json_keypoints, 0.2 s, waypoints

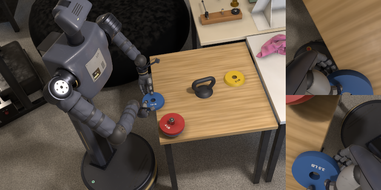R 218 195 23, -18 91 -38, 11 -36 -93, 35, tips 15 22 124, 21 72 125, 4 72 125, -13 72 122, -27 74 109. L 195 299 11, 55 -61 -56, 40 -40 83, 34, tips 15 -22 125, 21 -71 125, 4 -72 126, -12 -71 122, -28 -74 109. Base. Camera 974 -872 1640, -38 53 -76, 89 44 -14
{"right": {"points": [239.2, 86.1, 68.2, 215.1, 205.1, 48.3, 221.0, 185.4, -2.2], "thumb": [15.2, 22.1, 124.1], "index": [20.7, 71.7, 125.5], "middle": [4.2, 71.6, 125.3], "ring": [-12.9, 72.0, 121.7], "little": [-27.4, 73.7, 109.1]}, "left": {"points": [128.8, 372.4, 78.6, 205.9, 287.8, 33.4, 184.3, 309.5, -11.4], "thumb": [14.8, -22.2, 124.9], "index": [21.1, -71.2, 125.2], "middle": [4.0, -71.6, 125.7], "ring": [-12.5, -71.5, 121.8], "little": [-27.8, -73.7, 109.3]}, "base": [0.0, 0.0, 0.000]}

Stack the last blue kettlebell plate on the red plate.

{"right": {"points": [238.9, 85.5, 69.9, 215.6, 201.8, 43.1, 220.0, 187.5, 6.3], "index": [20.3, 62.8, 123.5], "middle": [3.7, 66.5, 123.5], "ring": [-12.9, 72.1, 121.7], "little": [-27.3, 73.7, 109.1]}, "left": {"points": [136.4, 364.4, 82.7, 212.6, 279.2, 37.2, 190.0, 300.1, -7.5], "thumb": [15.0, -22.0, 124.9], "index": [21.1, -71.0, 125.9], "middle": [4.1, -71.7, 125.8]}, "base": [0.1, 0.0, 0.000]}
